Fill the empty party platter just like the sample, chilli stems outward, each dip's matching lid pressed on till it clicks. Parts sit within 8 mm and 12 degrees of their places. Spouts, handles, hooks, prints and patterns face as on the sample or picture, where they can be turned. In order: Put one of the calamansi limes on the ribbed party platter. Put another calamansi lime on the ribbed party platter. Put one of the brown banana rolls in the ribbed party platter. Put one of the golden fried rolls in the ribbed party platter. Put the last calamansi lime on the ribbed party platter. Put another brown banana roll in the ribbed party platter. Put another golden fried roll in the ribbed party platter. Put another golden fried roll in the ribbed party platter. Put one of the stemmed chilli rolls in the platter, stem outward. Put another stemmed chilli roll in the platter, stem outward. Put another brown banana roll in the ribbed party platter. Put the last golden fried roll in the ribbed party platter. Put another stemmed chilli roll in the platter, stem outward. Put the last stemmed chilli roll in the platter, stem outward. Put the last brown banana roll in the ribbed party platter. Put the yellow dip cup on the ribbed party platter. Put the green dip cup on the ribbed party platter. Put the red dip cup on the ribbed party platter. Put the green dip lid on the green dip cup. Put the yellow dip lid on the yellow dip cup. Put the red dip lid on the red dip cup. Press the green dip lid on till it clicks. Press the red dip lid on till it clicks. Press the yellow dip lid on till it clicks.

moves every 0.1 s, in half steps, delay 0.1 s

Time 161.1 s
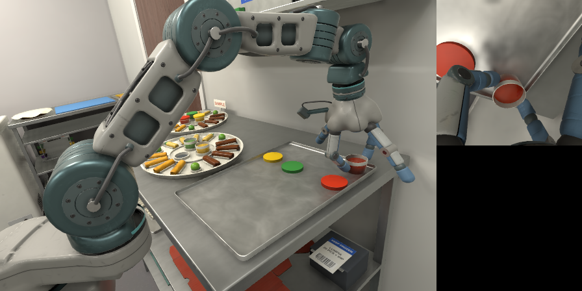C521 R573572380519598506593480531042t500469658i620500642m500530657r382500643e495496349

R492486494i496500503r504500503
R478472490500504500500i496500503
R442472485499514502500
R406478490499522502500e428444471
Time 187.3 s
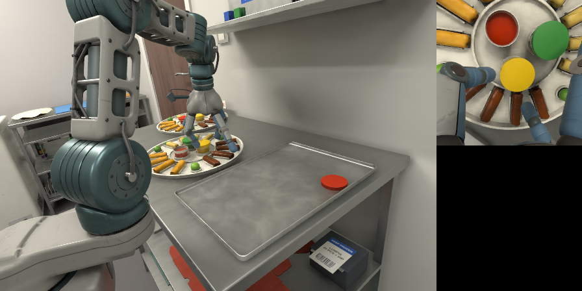C521 R488565427492599511577499564060t500460658i622500640m500539658r379500641e462479359

R584500426495494497500r498500498
R584500429495494497500t500501500i501500499r498500498
R584500429495496497500
R585500427495496497500
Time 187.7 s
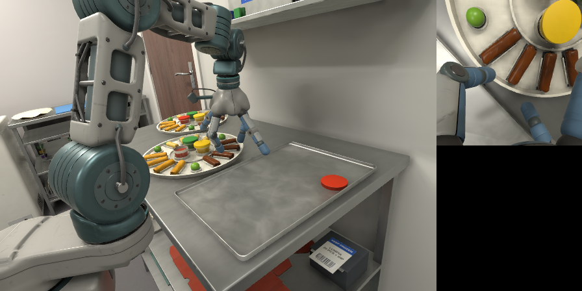C521 R506565411493599507574500567059t500461658i624500638m500539658r376500638e468480353

R585500427498494496500
R584500429498494496500
R584500429496496495500
R582500428495496497500
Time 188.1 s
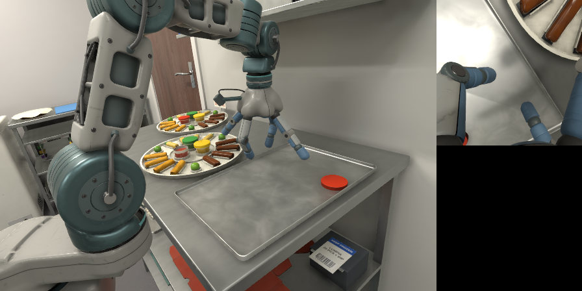C521 R524565396495600505572500570059t500461658i624500638m500539658r376500638e474482348

R582500428495494497500e539520478
R585502427496494495500
R584502429496494495500
R583508431496494495500
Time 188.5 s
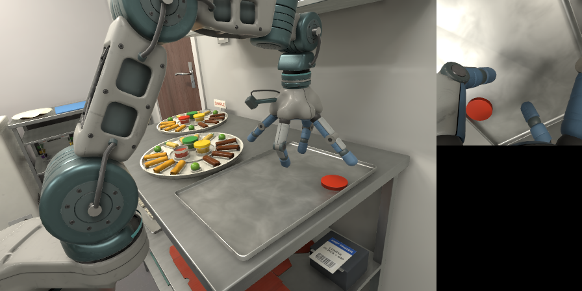C521 R542565380497600502568500573059t500461658i624500638m500539658r376500638e483486343

R578518434496496495500
R557528451498498496500
R532534474498498496500
R514524490
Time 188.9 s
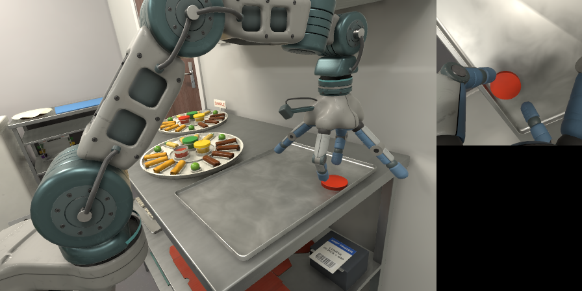C521 R555570370499600500566500575059t500461658i624500638m500539658r376500638e490491341

hold
hold
hold
R499510502
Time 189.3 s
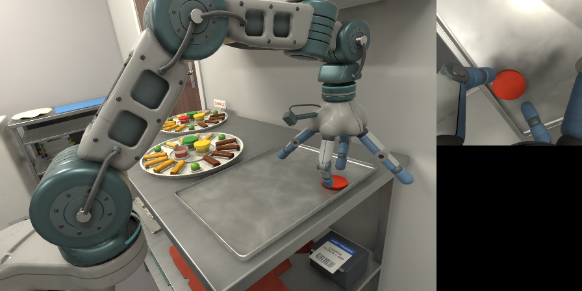C521 R555571369500600500566500575059t500461658i624500638m500539658r376500638e490492341

R497520501
R498520499
R500514500
R500508500
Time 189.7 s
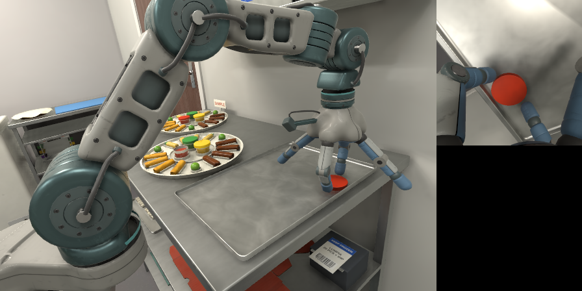C521 R555575369500600500566500575059t500461658i624500638m500539658r376500638e491492342

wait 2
R499502502t500506500m500495500
hold
Rt500506500m500495500
Rt500506500m500495500
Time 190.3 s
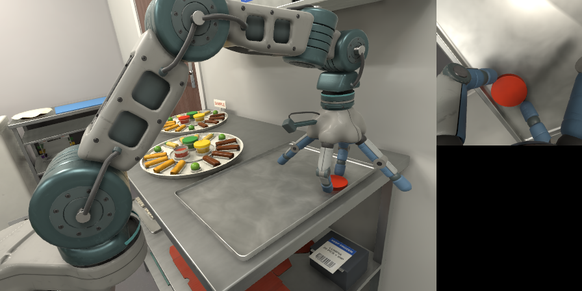C521 R555575369500600500566500575052t500465658i624500638m500536658r376500638e491492342

Rt500501499i499500501m500498499r501500501
Ri498500502
Rr502500501
Ri498500502r501500501
Ri498500502r502500501
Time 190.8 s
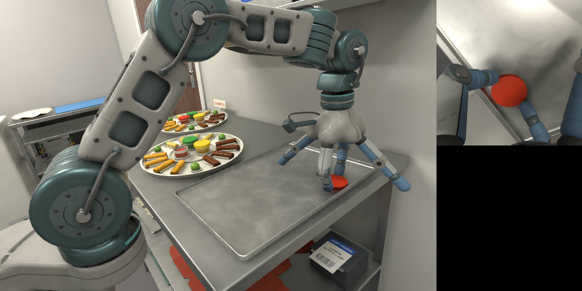C521 R555575369500600500566500575050t500466657i622500640m500535657r377500639e491492342

R498500499r502500502
R489486495500496500500
R473472489500492500500i501500499
R437468489500482500500
R406476499500470500500
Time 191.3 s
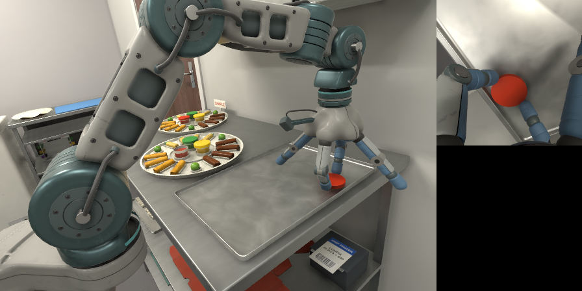C521 R551571368500600500563500578050t500466657i621500641m500535657r379500641e485487339

R392476528499464502500
R392476560499464502500r499500499
R396476579499464502500
R398476583501464503500e453484509
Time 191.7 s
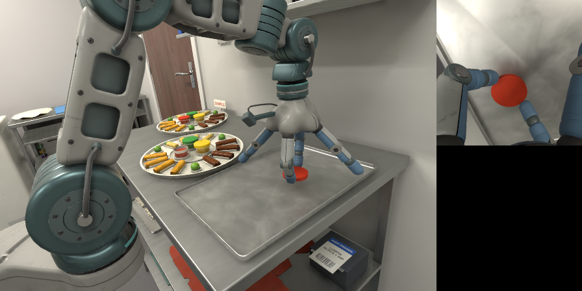C521 R529567376501600500541500591050t500466657i622500640m500535657r379500641e470479338

R400478584501462503500r501500501e461490512
R400482584499462502500e464492517
R399486586499462502500
R399490586502464501500r499500499
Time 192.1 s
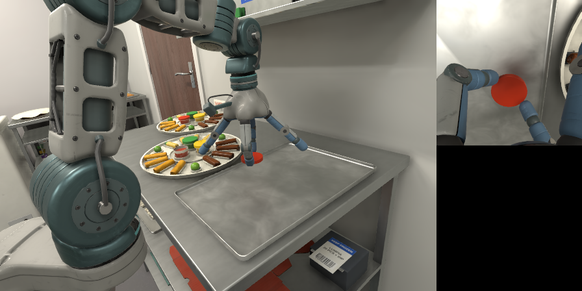C521 R507562393501600499515501599050t500466657i622500640m500535657r380500641e462477341

R398494583502464501500
R397498585501462503500
R399498586501462503500
R400500584500464500500
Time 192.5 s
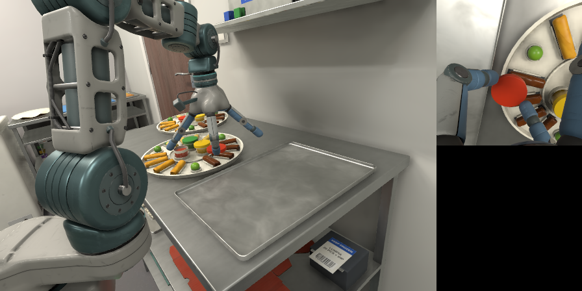C521 R488561409500600500491500600050t500466657i622500640m500535657r379500641e458477347

R402502581500464500500
R407508577500466500500t500501500
R429516558502474501500
R454520536502484501500
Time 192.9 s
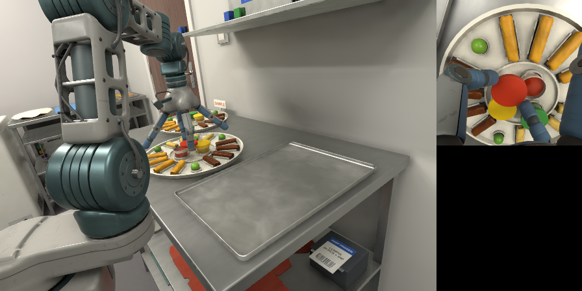C521 R466562428501600499463501593050t500466657i622500640m500535657r379500641e453478361

R480514515502492501500
hold
hold
hold
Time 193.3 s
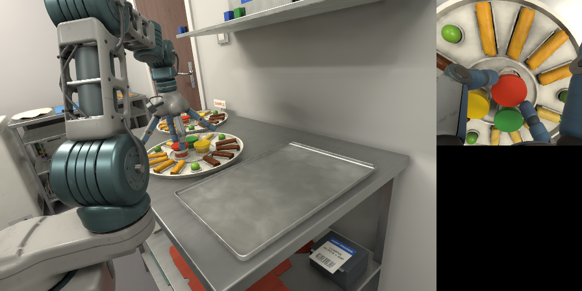C521 R461565431500600500458500591050t500466657i622500640m500535657r379500641e452479363

hold
R502504501
R503508499
R501510498
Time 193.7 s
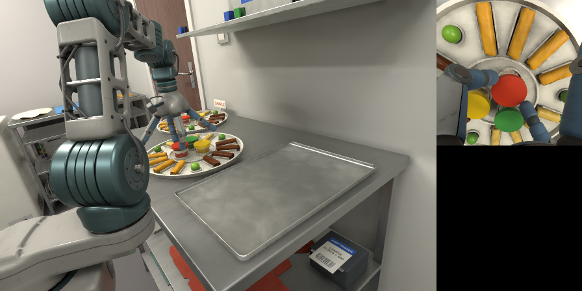C521 R461565431500600500458500591050t500466657i622500640m500535657r379500641e452479363

R500508500
R500506500
R500506500
hold
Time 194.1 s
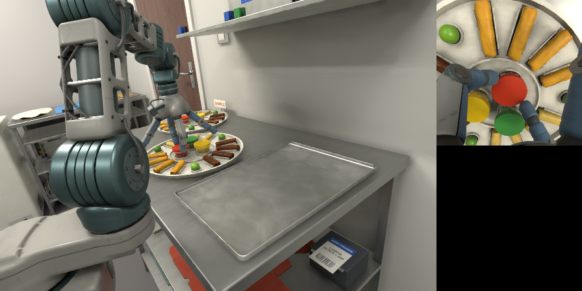C521 R462567431500600500458500591050t500466657i622500640m500535657r379500641e452479364

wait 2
R500500500m500499500
Rm500501500
R500498500t500498500m500502500
R500496500t500497500m500503500
R500486500
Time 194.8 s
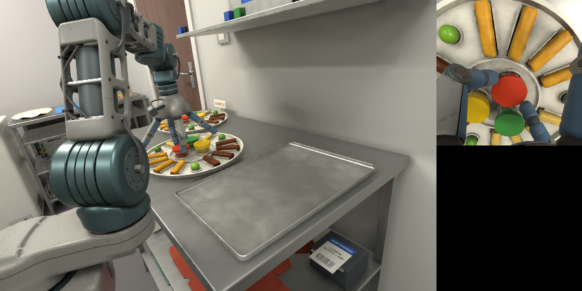C521 R462567431500600500458500591053t500465657i622500640m500537657r379500641e452479363

R500478500t500497500i501500499m500501500r499500499
R500484500r498500498
R500494500i502500498
hold
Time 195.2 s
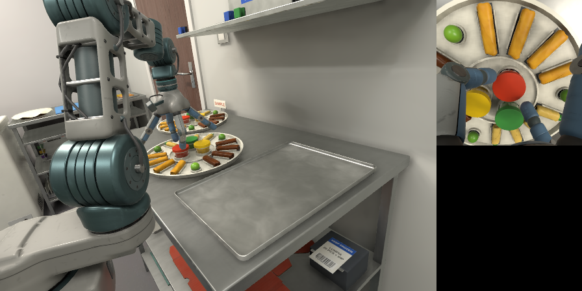C521 R462564431500600500458500591057t500462657i622500640m500538657r377500639e452478363

Rm500501500r499500499
Rt500505500i501500499m500496500r499500499
R502496504
R503492509
R507492519t500505500m500496500
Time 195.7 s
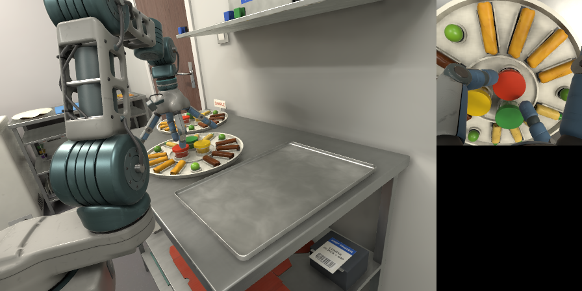C521 R462563432500600500458500591049t500467657i624500638m500534657r376500638e452479363

R509494526t500505500m500496500
R514496533t500505500m500496500
R513498538t500505500m500496500
R514502541t500505500m500496500
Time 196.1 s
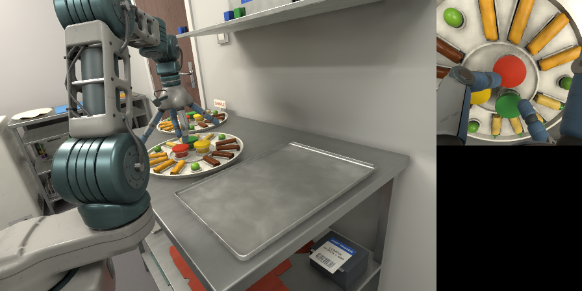C521 R464562438500600500458500591040t500472657i624500638m500531657r376500638e453480368

R515504539t500505500m500496500
R513504535t500505500m500496500
R511506529t500505500m500496500
R507508522t500505500m500496500
